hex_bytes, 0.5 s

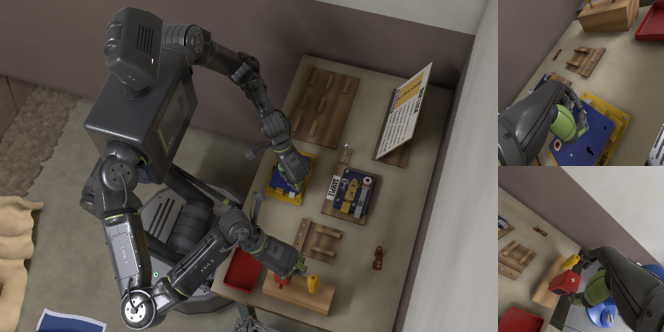R -24 1508 520, -1 100 0, 94 1 -35, 59, tips 15 10 124, 23 84 125, 6 84 125, -10 40 66, -22 39 60. L 0 1715 844, -8 100 1, -64 -5 76, 0, tips 17 -35 107, 19 -54 108, 7 -45 62, -10 -43 56, -22 -42 51. Base. Camera 1755, -6 88 47, 100 7 0

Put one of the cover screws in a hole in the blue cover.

8008008008008008006308008008008008008008008008008008008008008008008057FE81A800800800FFF800800800800800800800800800800800800800800800800800800
